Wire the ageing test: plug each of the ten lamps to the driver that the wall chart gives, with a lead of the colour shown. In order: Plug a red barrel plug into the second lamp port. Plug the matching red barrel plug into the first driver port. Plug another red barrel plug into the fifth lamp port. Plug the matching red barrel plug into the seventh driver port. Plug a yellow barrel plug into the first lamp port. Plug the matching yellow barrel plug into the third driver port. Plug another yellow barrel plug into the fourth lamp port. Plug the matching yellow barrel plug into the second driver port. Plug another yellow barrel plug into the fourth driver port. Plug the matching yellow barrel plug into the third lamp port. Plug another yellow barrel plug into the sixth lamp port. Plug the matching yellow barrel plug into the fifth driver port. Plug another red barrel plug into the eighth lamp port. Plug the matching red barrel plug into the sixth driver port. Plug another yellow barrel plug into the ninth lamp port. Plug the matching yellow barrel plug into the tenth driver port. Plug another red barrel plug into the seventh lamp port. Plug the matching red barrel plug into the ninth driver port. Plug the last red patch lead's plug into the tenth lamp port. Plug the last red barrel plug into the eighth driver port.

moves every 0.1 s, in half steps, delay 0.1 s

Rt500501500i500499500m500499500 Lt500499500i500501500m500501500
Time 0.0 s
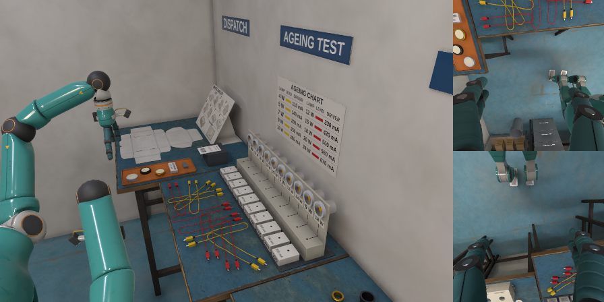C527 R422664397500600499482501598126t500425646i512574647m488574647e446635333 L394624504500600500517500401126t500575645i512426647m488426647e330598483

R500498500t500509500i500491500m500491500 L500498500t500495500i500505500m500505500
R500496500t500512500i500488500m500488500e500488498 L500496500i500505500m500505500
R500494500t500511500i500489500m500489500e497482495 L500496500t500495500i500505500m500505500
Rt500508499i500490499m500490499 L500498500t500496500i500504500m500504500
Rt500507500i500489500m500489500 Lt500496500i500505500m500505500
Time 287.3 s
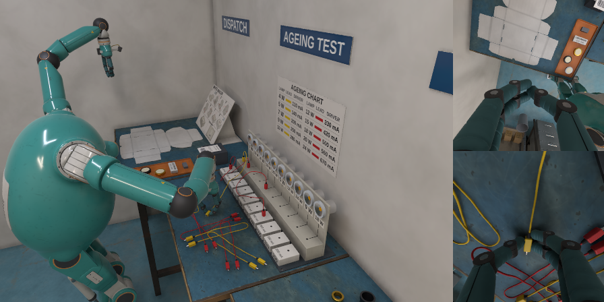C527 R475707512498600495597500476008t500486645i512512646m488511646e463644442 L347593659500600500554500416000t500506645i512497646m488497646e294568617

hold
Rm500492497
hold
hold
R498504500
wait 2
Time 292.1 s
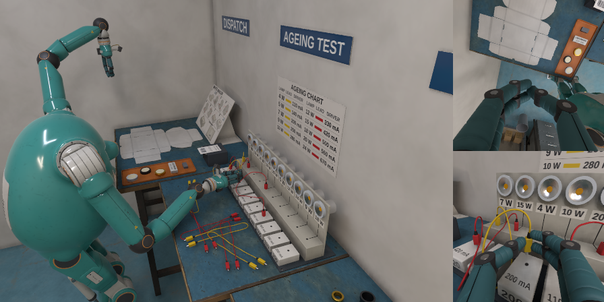C527 R506690558576506565565483426006t500488644i512510646m488510646e419695460 L347593659500600500554500416000t500506645i512497646m488497646e294567617

hold
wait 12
R500504500498500500500
R500510498
R500516498498500498500
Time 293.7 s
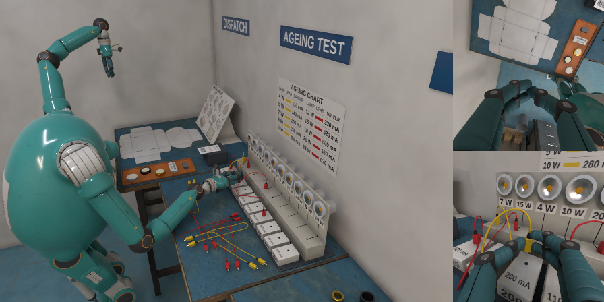C527 R506691558576505565565483426006t500488644i512510646m488510646e419695460 L347593659500600500554500416000t500506645i512497646m488497646e294567617

R498520498
R498520498
R500518498
R500512500
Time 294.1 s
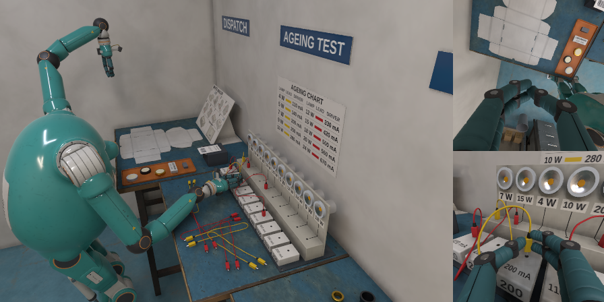C527 R506695558576506565565482426006t500488644i512510646m488510646e416696461 L347593659500600500554500416000t500506645i512497646m488497646e294567617

R502506500
hold
R500502500
hold
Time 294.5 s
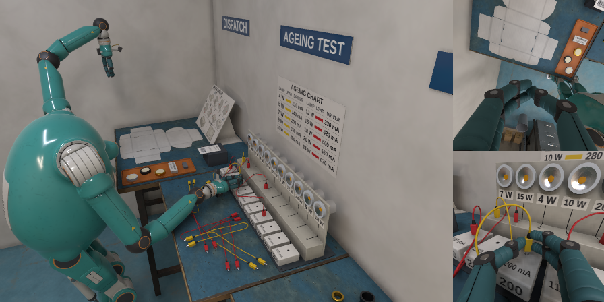C527 R506696558576505565565482426006t500488644i512510646m488511646e416697461 L347593659500600500554500416000t500506645i512497646m488497646e294567617

hold
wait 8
R500502500
R498504500t500511495i500492497m500490496
R498508500t500512495
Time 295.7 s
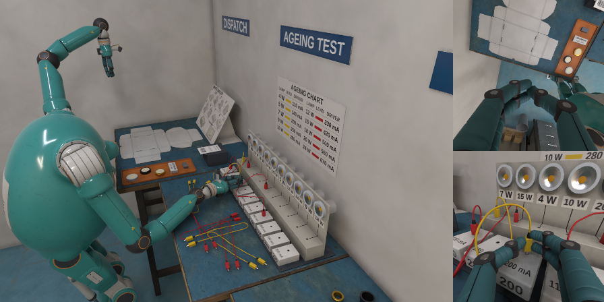C527 R506696558576505565565482426006t500488644i512510646m488511646e415697461 L347593659500600500554500416000t500506645i512497646m488497646e294567617

R500512500
R500516500
R500520498
R500520498
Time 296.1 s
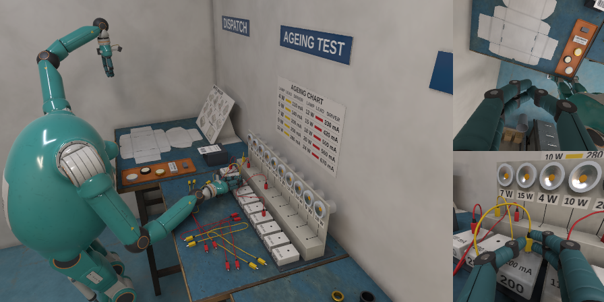C527 R506697558576505565565482426005t500488644i512510646m488511647e414697462 L347593659500600500554500416000t500506645i512497646m488497646e294567617

R502520498
hold
hold
R500504500
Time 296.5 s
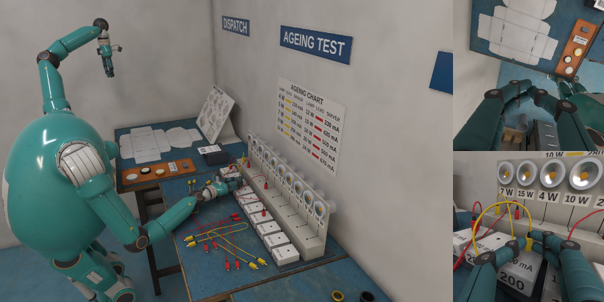C527 R506698558575504565565482426005t500489644i512511646m488511647e413697463 L347593659500600500554500416000t500506645i512497646m488497646e294567617

R500498500
R500498500
hold
hold
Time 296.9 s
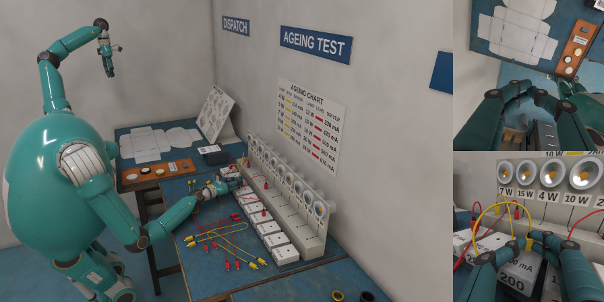C527 R506698558576505565565482426005t500489644i512511646m488511647e414697462 L347593659500600500554500416000t500506645i512497646m488497646e294568617

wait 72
Rt500510496i500492497m500490496
Rt500503498i500499499m500497498
R500498498t500494500i500506500m500505499
Rt500491501i500509501m500508500
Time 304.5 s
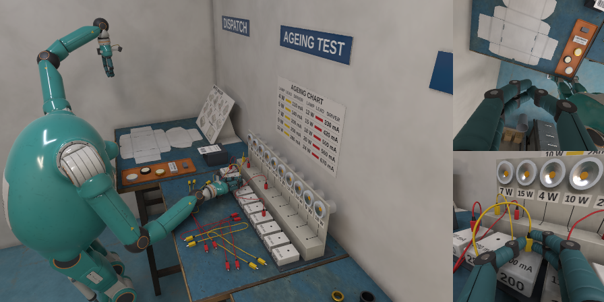C527 R506698558576506565565482426005t500489644i512511646m488511647e414697462 L347593659500600500554500416000t500506645i512497646m488497646e294567617

Rt500490501i500509501m500509500
Rt500494501m500506501
Ri500502500m500502500
hold
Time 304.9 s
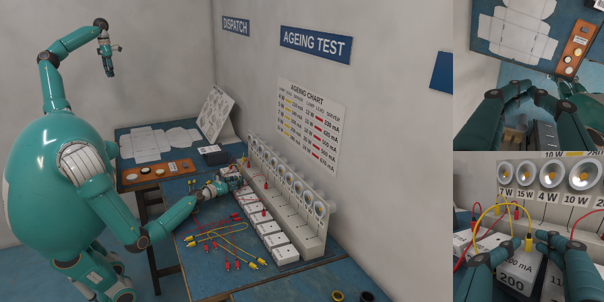C527 R506698558576506565565482426024t500479645i512520647m488520647e414697462 L347593659500600500554500416000t500506645i512497646m488497646e294567617

Rt500501500
hold
R496498499
R491496494
R488494490
R488492490
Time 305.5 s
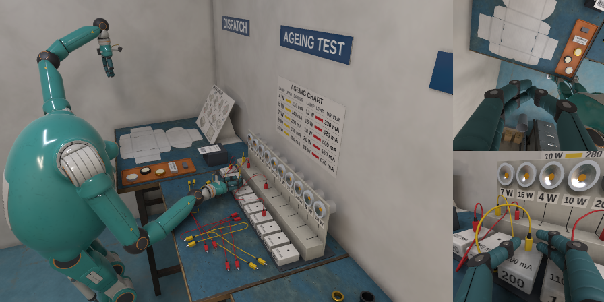C527 R505697557576506565565482426024t500479645i512520646m488520647e414697461 L347593659500600500554500416000t500506645i512497646m488497646e294567617

R485484487496500499500
R476470480489500498500e519490453
R469458478478498494500
R467452480461494489500
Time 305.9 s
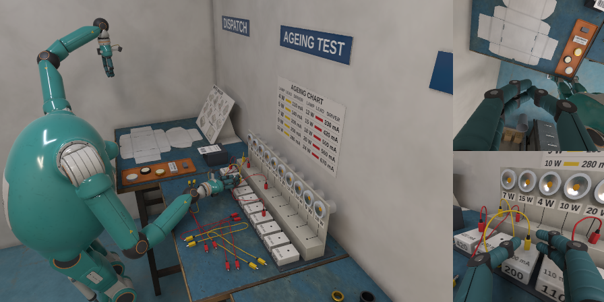C527 R500693553576508565565477427024t500479645i512520646m488520647e415697455 L347593659500600500554500416000t500506645i512497646m488497646e294567617

R469452486446490486500
R474456493434486485500
R477462498427482482500e617404473
R480462502425476482500
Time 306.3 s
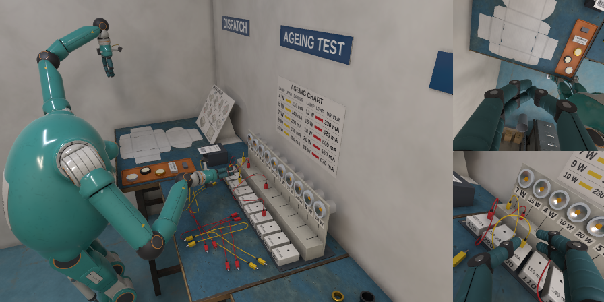C527 R494683550572527563565443450024t500479645i512520646m488520647e432685442 L347593659500600500554500416000t500506645i512497646m488497646e294567617

R482464504425472484500
R481464508428468486500
R478468513430466487500
R477470517432462487500
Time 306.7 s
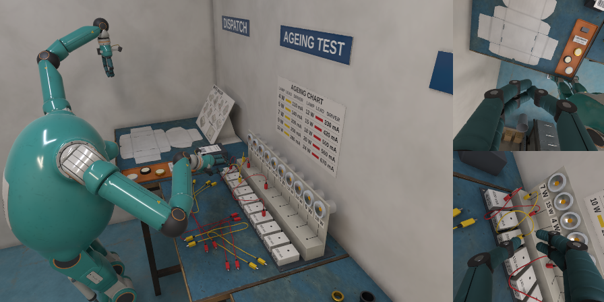C527 R490676550565551557561421502024t500479645i512520646m488520647e454663443 L347593659500600500554500416000t500506645i512497646m488497646e294567617

R478478521435456489500
R476486525437452492500
R475496529438450494500
R478506531440448496500
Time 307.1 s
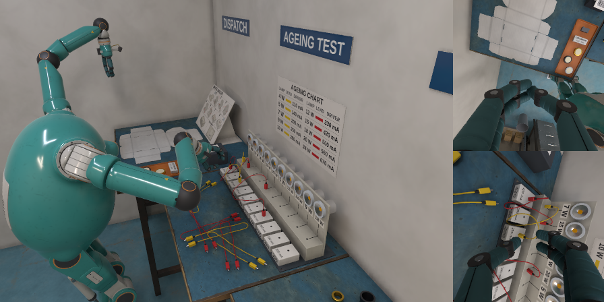C527 R486673554554569548547428550024t500479645i512520646m488520647e464645453 L347593659500600500554500416000t500506645i512497646m488497646e294567617

R479514529444444497500
R483518526447440500500
R485524525449438502500
R486528523454436505500
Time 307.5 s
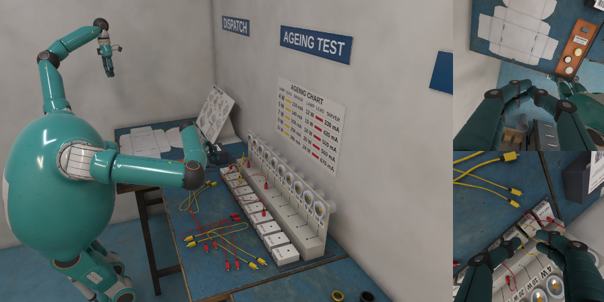C527 R481676560537587533511461592024t500479645i512520646m488520647e468635466 L347593659500600500554500416000t500506645i512497646m488497646e294567617

R490532520456434507500
R491532518461432510500
R493534516464432513500
R494538513468432514500
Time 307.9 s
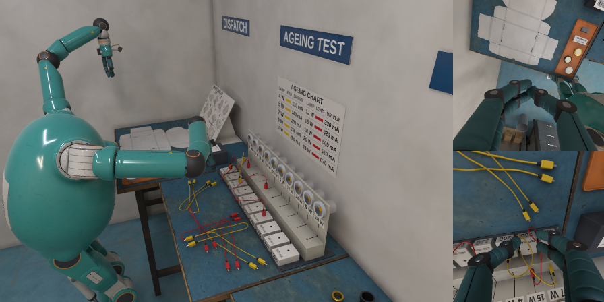C527 R478683564521596519471487595024t500479645i512520646m488520647e467631478 L347593659500600500554500416000t500506645i512497646m488497646e294567617

R496538511474440513500
R498536509482454512500
R499530504489470508500
R500522502495484503500
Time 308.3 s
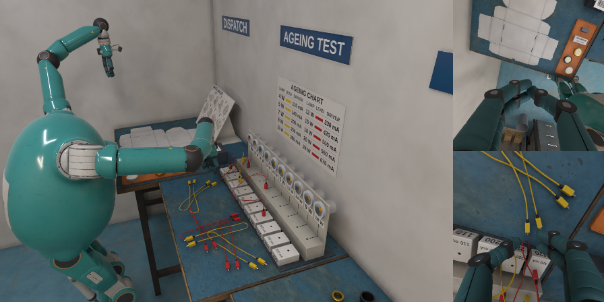C527 R477691566504600504432500574024t500479645i512520646m488520647e465631488 L347593659500600500554500416000t500506645i512497646m488497646e294567617

R500514500498494500500
hold
hold
hold
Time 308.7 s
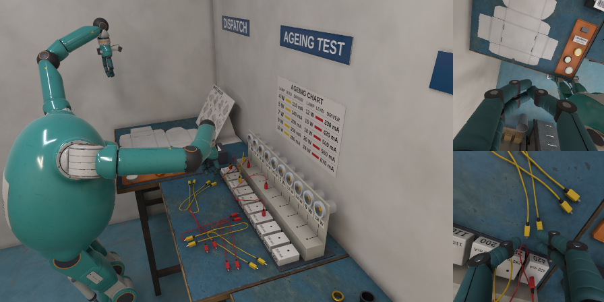C527 R477694566503600503429500570024t500479645i512520646m488520647e464633490 L347593659500600500554500416000t500506645i512497646m488497646e294567617

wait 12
R500502500
R502514498500498500500
R503526495500496500500
R505538495498494498500
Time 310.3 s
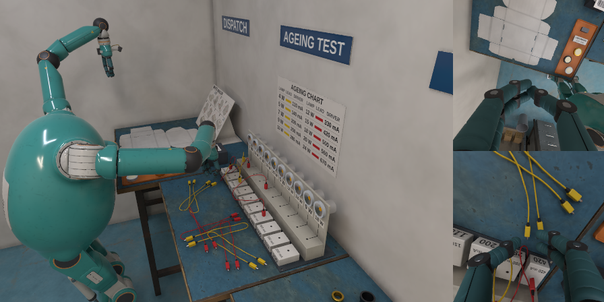C527 R477696565503600503428500570024t500479645i512520646m488520647e464633490 L347593659500600500554500416000t500506645i512497646m488497646e294567617

R505542495500494498500e498512498
R503538495
R502524498
R498516500
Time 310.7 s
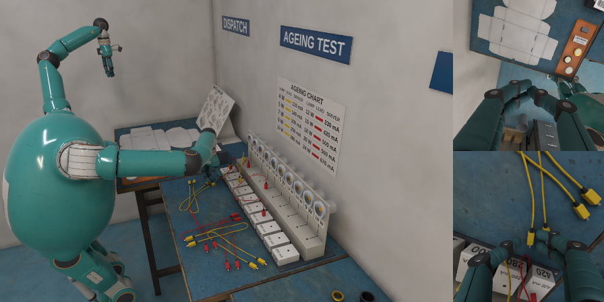C527 R478704564504600503426501567024t500479645i512520646m488520647e463636489 L347593659500600500554500416000t500506645i512497646m488497646e294567617

R497510505
R498512502
R500514500
R502512498
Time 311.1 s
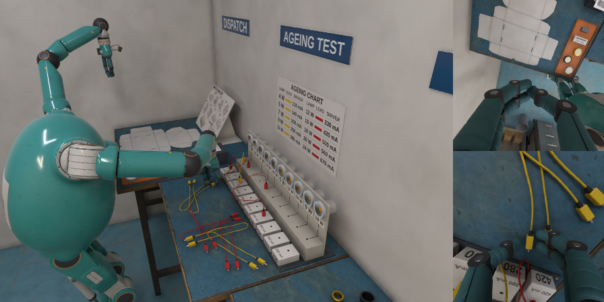C527 R478706565504600503426501567023t500479645i512519646m488520647e463638490 L347593659500600500554500416000t500506645i512497646m488497646e294567617

R502510498
R502508498i500502501
Rt500499500i500503501
R500506500
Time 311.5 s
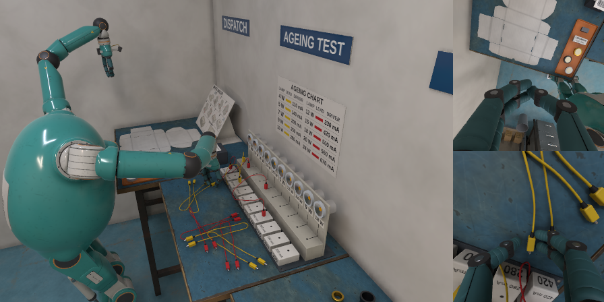C527 R478707564504600503426501567022t500480645i512518646m488520647e462639490 L347593659500600500554500416000t500506645i512497646m488497646e294567617

Ri500503502
Rt500499501i500504502
hold
Rt500499501i500505502
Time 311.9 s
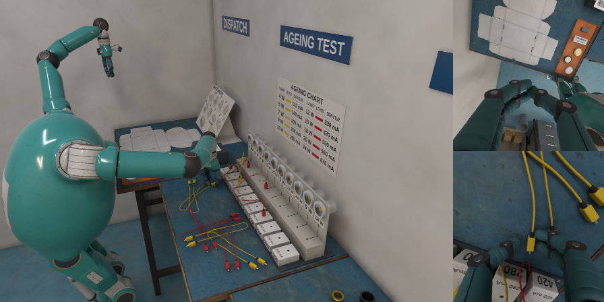C527 R478707564504600503426501567022t500480645i512518646m488520647e462639490 L347593659500600500554500416000t500506645i512497646m488497646e294567617

Rt500498501
Rt500503500i500499501m500496500
R500504498t500505500i500497501m500495500
R498502498i500496500
R500504498t500505500i500495500m500495500
R502506498t500505500i500495500m500495500
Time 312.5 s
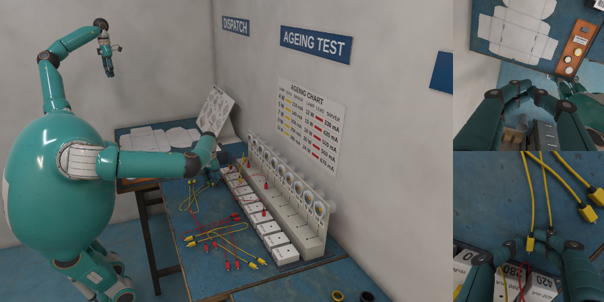C527 R478707564503600503426501567016t500484645i512516647m488516647e463639490 L347593659500600500554500416000t500506645i512497646m488497646e294567617

R502506498m500495500
Rt500501500i500499500m500499500
Rt500505498i500497499m500496498
Rt500509496i500494498m500493497
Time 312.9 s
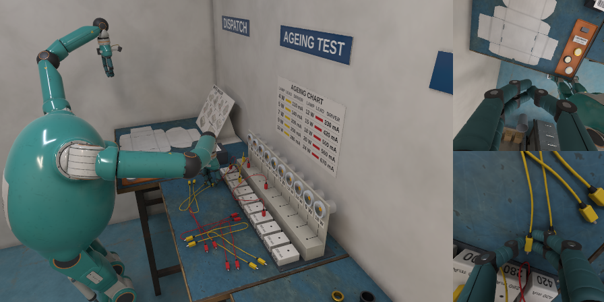C527 R478707564504600503426501567009t500487646i512513646m488512647e463639490 L347593659500600500554500416000t500506645i512497646m488497646e294567617

R500502498t500511495i500492497m500491496
R500496498i500492497
R500488498t500510496
R500480500
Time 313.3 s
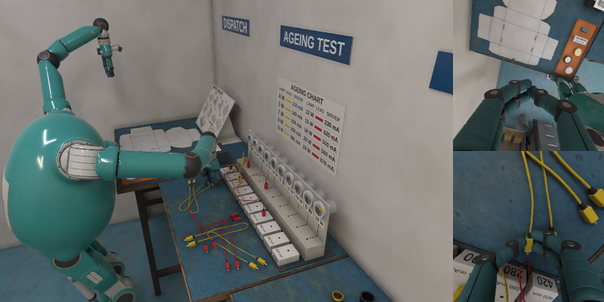C527 R478707564504600503426501567006t500489645i512512646m488512646e463639489 L347593659500600500554500416000t500506645i512497646m488497646e294567617

R500476500
R500474500
R500482500
hold
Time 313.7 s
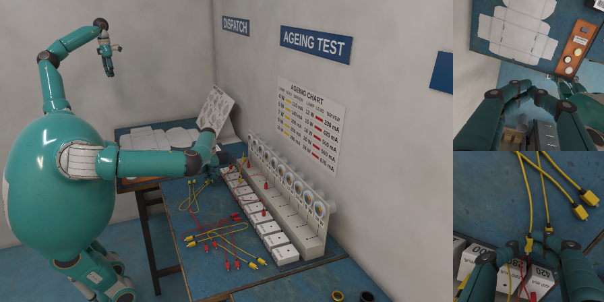C527 R478702564504600503426501567006t500489645i512512646m488512646e463636489 L347593659500600500554500416000t500506645i512497646m488497646e294567617

hold
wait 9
R500492500
R500482498504500499500
R495462493510500498500
